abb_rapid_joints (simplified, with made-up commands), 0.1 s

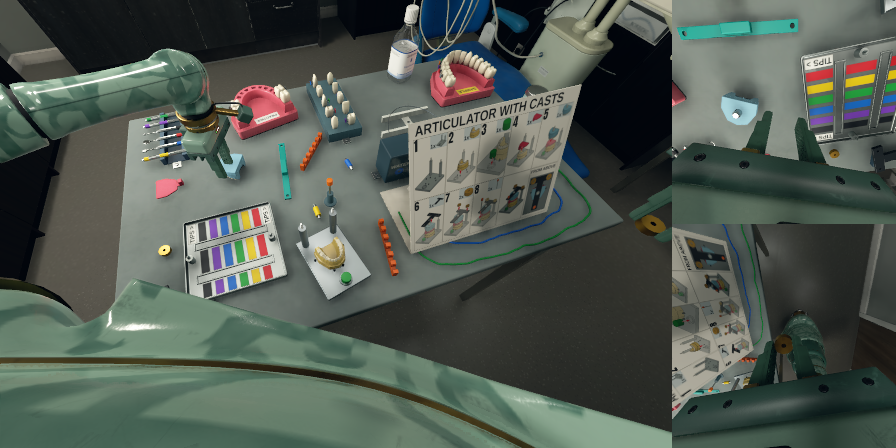R joints 106 71 -91 123 -121 120 -118, 364 -316 310, 0 0 -100, -77 -64 0, 23. L joints 66 62 -76 96 106 -98 -18, 447 375 120, -1 1 -100, -99 -16 1, 33. Torso joints 432. Base. Head 15 60. Camera 102 17 592, 48 13 -87, 26 -97 0
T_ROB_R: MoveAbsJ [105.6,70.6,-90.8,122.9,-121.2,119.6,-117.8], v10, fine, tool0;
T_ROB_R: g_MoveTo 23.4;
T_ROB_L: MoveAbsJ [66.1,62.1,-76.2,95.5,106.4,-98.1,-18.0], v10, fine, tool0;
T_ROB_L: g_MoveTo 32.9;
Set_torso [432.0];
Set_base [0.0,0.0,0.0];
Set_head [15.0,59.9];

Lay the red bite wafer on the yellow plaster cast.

T_ROB_R: MoveAbsJ [105.6,70.5,-90.8,122.9,-121.2,119.7,-117.8], v10, fine, tool0;
T_ROB_R: g_MoveTo 15.5;
T_ROB_L: MoveAbsJ [63.9,65.0,-74.8,89.2,106.3,-94.5,-21.6], v300, fine, tool0;
Set_base [0.1,0.0,0.0];
